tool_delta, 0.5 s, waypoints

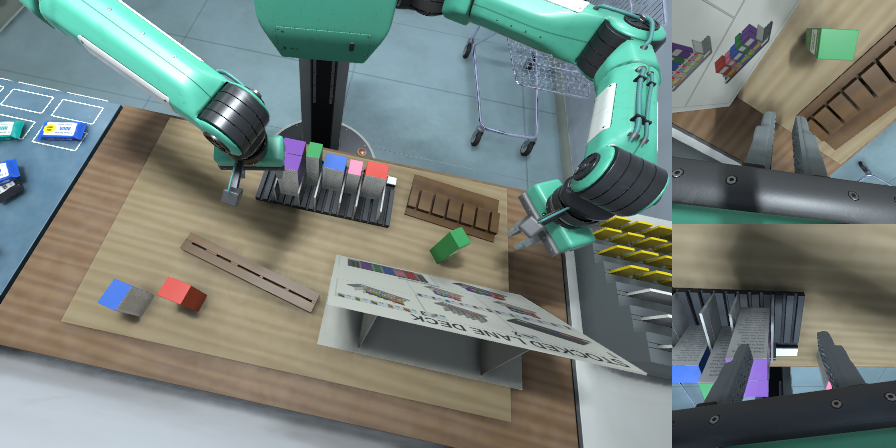R -114 548 341, 0 97 22, -100 0 -3, 63. L 384 532 207, 0 100 0, -26 0 96, 18. Base. Camera 728, 6 92 39, 100 -7 0

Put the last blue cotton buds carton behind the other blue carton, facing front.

R620639499489514432500 L500500500 B500500500
